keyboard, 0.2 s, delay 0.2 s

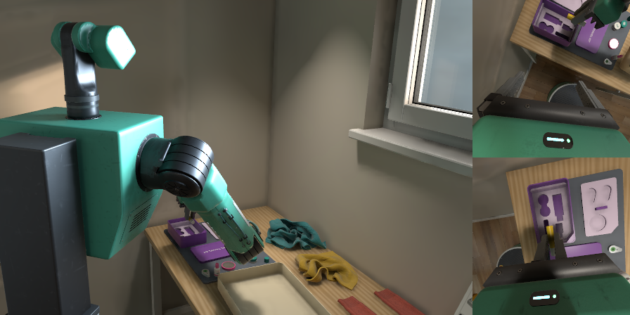R -167 687 1514, -15 94 30, 88 0 47, 13. L -360 593 1425, 34 91 26, 65 -2 -76, 110. Base. Camera 812, 1 28 96, 100 -2 0

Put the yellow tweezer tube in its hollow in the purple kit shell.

R> a2 f24 x3
